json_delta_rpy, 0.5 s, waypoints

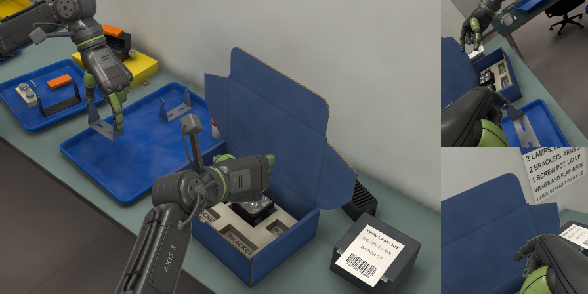R 646 -174 197, 43 72 -55, 86 -51 1, 46, tips 15 5 125, 15 88 125, 6 43 74, -10 40 66, -21 39 59. L 501 119 155, -14 -2 -99, -28 96 1, 50, tips 16 -2 125, 15 -90 126, 6 -45 62, -10 -43 56, -22 -42 51. Base. Camera 215 -780 913, 39 62 -68, 85 -53 1

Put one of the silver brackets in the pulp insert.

{"right": {"position": {"x": -0.8, "y": -0.5, "z": 0.7}, "rotation": {"roll": 0.0, "pitch": 0.0, "yaw": 0.1}, "thumb": {"thumb_x": -0.1, "thumb_y": 0.1, "thumb_z": 0.0}, "index": {"index_x": 0.5, "index_y": -0.5, "index_z": 0.0}, "middle": {"middle_x": 0.0, "middle_y": 0.0, "middle_z": 0.1}, "ring": {"ring_x": -0.1, "ring_y": 0.2, "ring_z": -0.6}, "little": {"little_x": 0.8, "little_y": 0.1, "little_z": -0.4}}, "left": {"position": {"x": -0.8, "y": -0.4, "z": 0.8}, "grip": 0.37, "thumb": {"thumb_x": -1.0, "thumb_y": -13.0, "thumb_z": 0.0}, "index": {"index_x": 1.0, "index_y": 13.7, "index_z": 0.4}, "middle": {"middle_x": 0.0, "middle_y": 0.0, "middle_z": -0.1}, "ring": {"ring_x": -0.2, "ring_y": -0.2, "ring_z": -0.1}, "little": {"little_x": -0.1, "little_y": 0.1, "little_z": -0.2}}, "base": {"forward": 61.5, "left": -120.8, "turn_left": -3.7}}
